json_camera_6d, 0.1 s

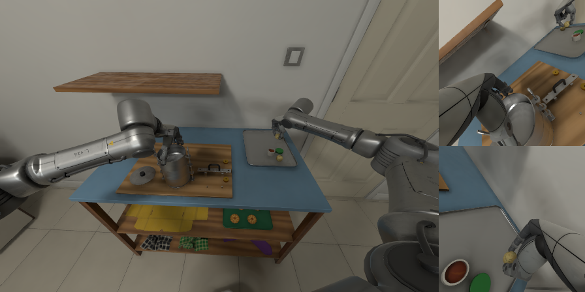R 332 -62 842, 15 76 64, -32 -57 75, 15, tips 15 26 134, 17 67 136, 7 47 74, -10 45 66. L -179 18 584, 0 77 63, -17 62 -76, 104, tips 7 23 127, 25 -109 136, 7 -110 136, -11 -108 132. Base. Head -14 38. Camera 550, 0 -79 -62
{"right": {"position": [0.332, -0.062, 0.842], "rotation": [-0.937, 0.313, -0.158, -0.319, -0.575, 0.753], "gripper": 0.015, "thumb": [0.015, 0.026, 0.134], "index": [0.017, 0.067, 0.136], "middle": [0.007, 0.047, 0.074], "ring": [-0.010, 0.045, 0.066]}, "left": {"position": [-0.179, 0.018, 0.584], "rotation": [0.986, 0.107, -0.126, -0.166, 0.624, -0.764], "gripper": 0.104, "thumb": [0.007, 0.023, 0.127], "index": [0.025, -0.109, 0.136], "middle": [0.007, -0.110, 0.136], "ring": [-0.011, -0.108, 0.132]}, "base": [0.000, 0.000, 0.000], "head": [-0.241, 0.662]}

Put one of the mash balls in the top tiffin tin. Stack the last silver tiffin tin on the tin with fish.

{"right": {"position": [0.269, -0.057, 0.814], "rotation": [-0.945, 0.261, -0.195, -0.312, -0.555, 0.771], "gripper": 0.000, "thumb": [0.014, 0.031, 0.133], "index": [0.017, 0.062, 0.135], "middle": [0.007, 0.047, 0.075], "ring": [-0.010, 0.045, 0.066]}, "left": {"position": [-0.182, -0.004, 0.567], "rotation": [0.986, 0.110, -0.129, -0.170, 0.623, -0.764], "gripper": 0.104, "thumb": [0.007, 0.024, 0.126], "index": [0.026, -0.121, 0.130], "middle": [0.007, -0.122, 0.130], "ring": [-0.011, -0.120, 0.127]}, "base": [0.000, 0.000, 0.000], "head": [-0.241, 0.662]}
